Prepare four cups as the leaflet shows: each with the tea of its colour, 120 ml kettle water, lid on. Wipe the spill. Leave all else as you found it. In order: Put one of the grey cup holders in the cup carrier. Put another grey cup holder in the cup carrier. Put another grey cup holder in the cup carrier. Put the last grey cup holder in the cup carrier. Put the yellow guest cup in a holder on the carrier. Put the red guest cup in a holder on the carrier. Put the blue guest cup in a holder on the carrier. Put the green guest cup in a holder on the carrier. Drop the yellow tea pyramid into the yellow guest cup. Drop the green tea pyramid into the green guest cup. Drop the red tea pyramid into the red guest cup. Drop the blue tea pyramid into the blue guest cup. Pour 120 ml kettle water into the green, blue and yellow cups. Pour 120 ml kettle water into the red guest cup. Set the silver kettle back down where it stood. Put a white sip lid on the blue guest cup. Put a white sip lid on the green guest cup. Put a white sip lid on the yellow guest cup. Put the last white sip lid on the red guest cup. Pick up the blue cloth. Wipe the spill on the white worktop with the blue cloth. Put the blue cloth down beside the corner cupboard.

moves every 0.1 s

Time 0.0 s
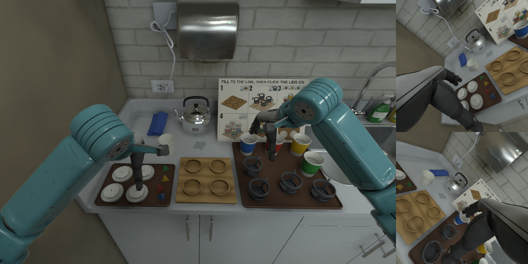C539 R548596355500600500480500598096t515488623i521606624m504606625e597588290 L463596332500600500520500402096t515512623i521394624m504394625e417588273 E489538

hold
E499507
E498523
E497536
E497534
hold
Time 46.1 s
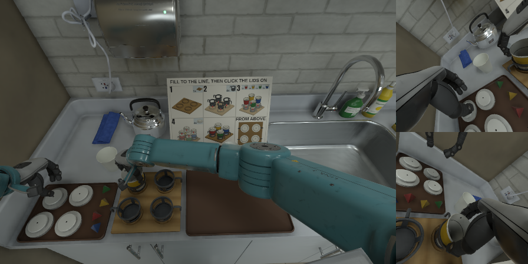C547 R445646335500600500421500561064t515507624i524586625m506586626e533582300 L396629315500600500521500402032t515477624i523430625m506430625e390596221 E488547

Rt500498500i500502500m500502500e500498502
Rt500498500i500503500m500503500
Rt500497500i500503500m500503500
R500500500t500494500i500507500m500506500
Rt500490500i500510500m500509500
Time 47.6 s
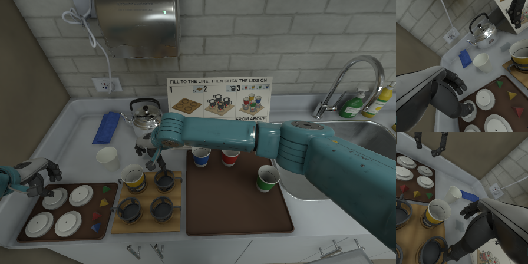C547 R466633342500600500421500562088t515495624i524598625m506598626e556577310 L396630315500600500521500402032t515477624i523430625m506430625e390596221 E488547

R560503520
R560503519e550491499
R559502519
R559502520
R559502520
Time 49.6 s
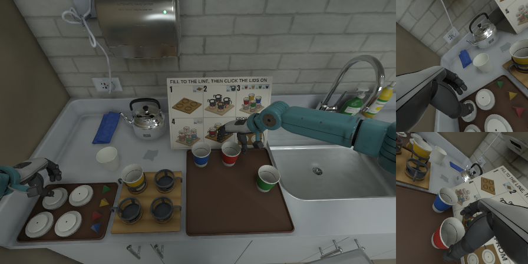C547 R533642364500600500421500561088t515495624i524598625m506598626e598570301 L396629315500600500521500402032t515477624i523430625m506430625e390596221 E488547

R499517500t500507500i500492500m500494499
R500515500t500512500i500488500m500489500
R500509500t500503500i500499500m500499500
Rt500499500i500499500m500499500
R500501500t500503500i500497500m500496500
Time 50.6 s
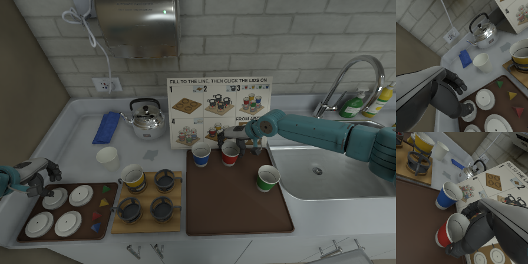C547 R532650364500600500421500561067t515505625i524587625m506587625e596573301 L396629315500600500521500402032t515477624i523430625m506430625e390596221 E488547

Rt500499500
R500495500t500503500i500498500m500498500
R499483500t500509500i499495500m500496500
R498470499t500511500i499494500m500494500
R495459497t500509500
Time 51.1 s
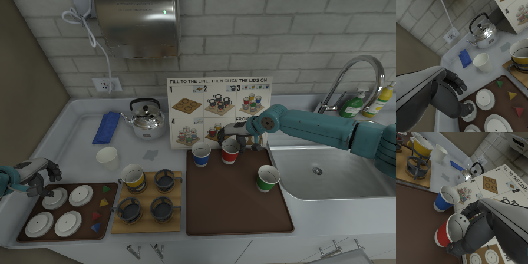C547 R532643364500600500421500561064t515507625i524586625m506586625e598570301 L396629315500600500521500402032t515477624i523430625m506430625e390596221 E488547

R488455493i500495500
R478457487t500505500i500496500m500497499e505483504
R467466480t500503500i500498500m500498500e498487507
R459479474t500502500m500499500
R452490470t500501500i500499500
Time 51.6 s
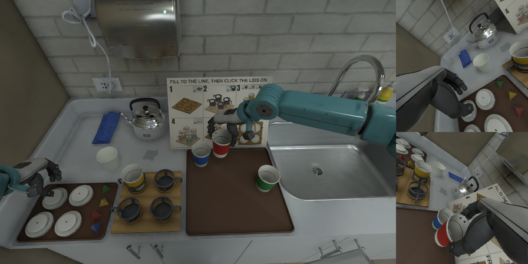C547 R519624356500600500421500562063t515507625i524585625m506585625e599563304 L396629315500600500521500402032t515477624i523430625m506430625e390596221 E488547

R449499468m500500499
R448504468t501501500
R448506467t501501500
R448505467t501500500
R448505467i500500499m500500501e459514507
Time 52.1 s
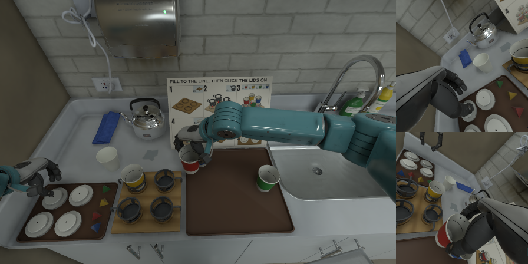C547 R495625340500600500421500562064t515506625i524585625m506585625e582572308 L396629315500600500521500402032t515477624i523430625m506430625e390595221 E488547

R448505468t500501500i500500499e456513505
R449506468i500500501e454513502
R449506467t499501500i500500501
R450506468
R451505470t500502500i500498500
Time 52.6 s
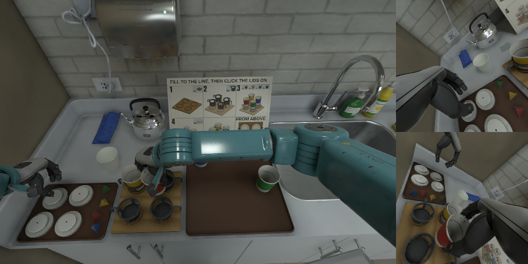C547 R465628321500600500421500561065t515506625i524586626m506585626e558579309 L396629315500600500521500402032t515477624i523430625m506430625e390596221 E488547

R454505471t500505500i500497500m500498500
R460505474e460505490
R469505480t500504500e469502491
R479504487t500503500
R490502493t500502500i500498500
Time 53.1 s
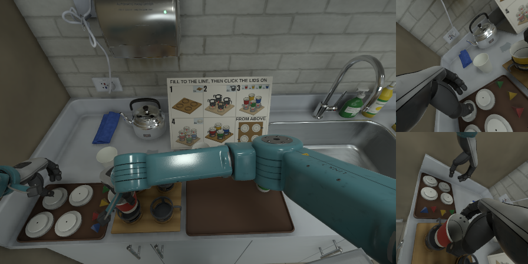C547 R446631310501600500421501562063t515507624i524585626m506585626e539581304 L396629315500600500521500402032t515477624i523430625m506430625e390596221 E488547

Rt500501500i500499500m500499500
hold
hold
R500508500502500500500t500501500m500500499
R500517500503500499500
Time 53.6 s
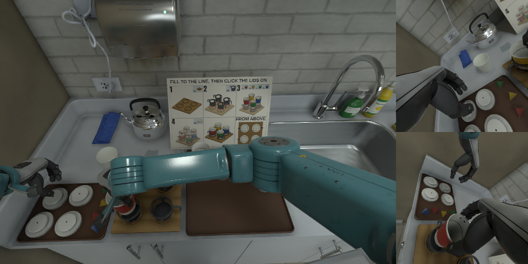C547 R446632309500600501421500561064t515506624i524585626m506585626e538582303 L396629315500600500521500402032t515477624i523430625m506430625e390596221 E488547

R500523499
R500524500501500500500
R500521500t500501500
R500517500
R500513499
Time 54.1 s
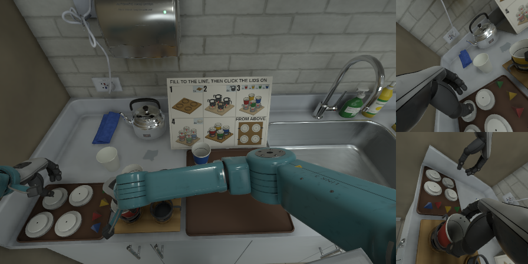C547 R446643309501600503421499562064t515506624i524585626m506585625e537587299 L396629315500600500521500402032t515477624i523430625m506430625e390596221 E488547

R500510500t500501500
R500506500t500501500i500499500
R500503500t500499500i500501500m500501500
R500501500t500498500i500502500m500502500
Rt500497500i500503500m500503500
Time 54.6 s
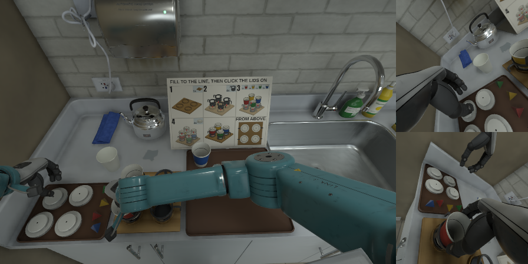C547 R446646309501600503421499561065t515506624i524586626m506586625e537588298 L396629315500600500521500402032t515477624i523430625m506430625e390596221 E488547

Rt500496500i500505500m500505500
Rt500491500i500510500m500510500
Ri500510500m500510501
Rt500494500
Rm500503500
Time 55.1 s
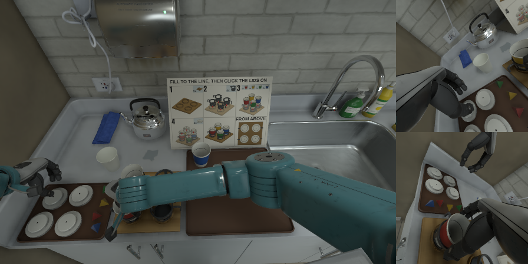C547 R446646309501600503421499561087t515496624i524597626m506597626e537588298 L396629315500600500521500402032t515477624i523430625m506430625e390596221 E488547

R501495501
R503483503e504491509
R511475510
R524476522
R535483533
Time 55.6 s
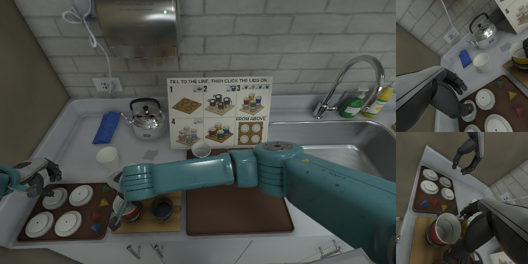C547 R451638314501600503421499561088t515495624i524598626m506598625e543584303 L396629315500600500521500402032t515477624i523430625m506430625e390596221 E488547

R542491539499500500500
R544498541e542487513
R545500541499500500500
R545500541499500500500
R545500541
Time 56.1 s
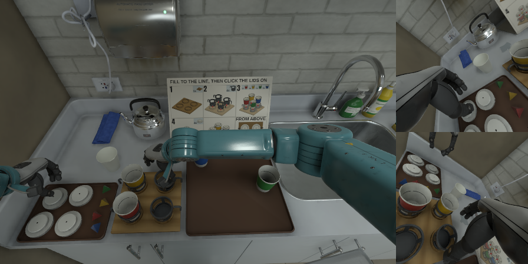C547 R471636332500600502421499561088t515495624i524598626m506598625e564578309 L396629315500600500521500402032t515477624i523430625m506430625e390596221 E488547

R545500542499500500500
R545500542
R544501541499500500500e524485502
R542502539e520486501
R536505533e513491500
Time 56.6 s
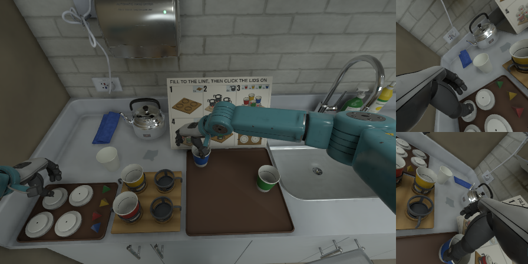C547 R496636356500600500421500561088t515495624i524598626m506598625e579571310 L396629315500600500521500402032t515477624i523430625m506430625e390596221 E488547

R525510524
R515511514
hold
hold
R500500500
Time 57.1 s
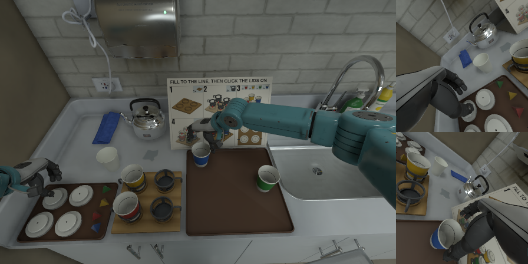C547 R504640363500600500421500561088t515495624i524598626m506598625e580570310 L396630315500600500521500402032t515477624i523430625m506430625e390596221 E488547

hold
R500501500
R499505500
R499511500
R499516500
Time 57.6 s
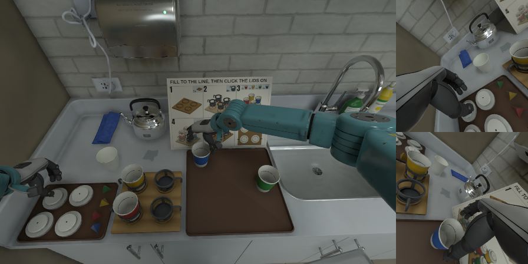C547 R504642363500600500421500561088t515495624i524598626m506598625e579572309 L396630315500600500521500402032t515477624i523430625m506430625e390596221 E488547

R500518499t500502500i500499500m500498500
R500517500t500508500i500494500m500492500
R500515500t500512500i500489500m500488500
R500510500m500495500
Rt500504500i500497500m500495500
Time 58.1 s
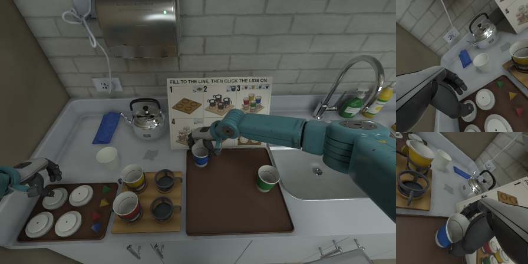C547 R504650363500600500421500561068t515506625i524588626m506589625e577575308 L396630315500600500521500402032t515477624i523430625m506430625e390596221 E488547

R500500500t501500500i500501500m500499500
Rt500504500i499499500m500496500
Rt500508500i499497500m500495500
Rt500510500i499495500m500494500
hold
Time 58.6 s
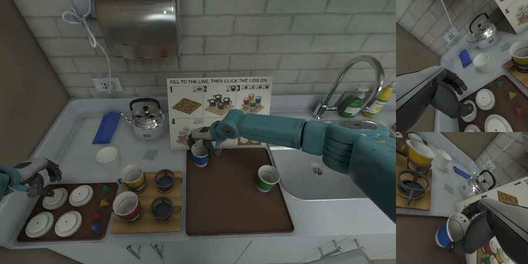C547 R504650363500600500421500561063t515509625i523587626m506586625e576575308 L396630315500600500521500402032t515477624i523430625m506430625e390596221 E488547

Ri500496500
Rt500506500i500497500
R498494499t500503500i500499500m500497500
R495482496t500502500m500498500
R486471489t500501500i501500500
